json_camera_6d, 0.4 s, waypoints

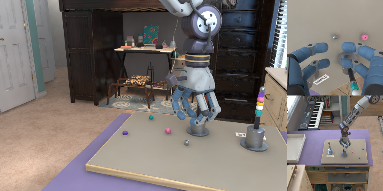R 130 68 610, -1 96 30, -55 -25 80, 23, tips 18 -19 130, 18 20 130, -18 19 131, -18 -19 131. Base. Camera 334, 0 -95 -30
{"arm": {"position": [0.130, 0.068, 0.610], "rotation": [-0.834, 0.156, -0.528, -0.551, -0.252, 0.796], "gripper": 0.023, "thumb": [0.018, -0.019, 0.130], "index": [0.018, 0.020, 0.130], "middle": [-0.018, 0.019, 0.131], "ring": [-0.018, -0.019, 0.131]}, "base": [0.000, 0.000, 0.000]}

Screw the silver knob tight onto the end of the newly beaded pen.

{"arm": {"position": [0.131, 0.134, 0.636], "rotation": [-0.727, 0.197, -0.658, -0.687, -0.223, 0.692], "gripper": 0.023, "thumb": [0.018, -0.019, 0.130], "index": [0.018, 0.020, 0.130], "middle": [-0.018, 0.019, 0.131], "ring": [-0.018, -0.018, 0.131]}, "base": [0.000, 0.000, 0.000]}
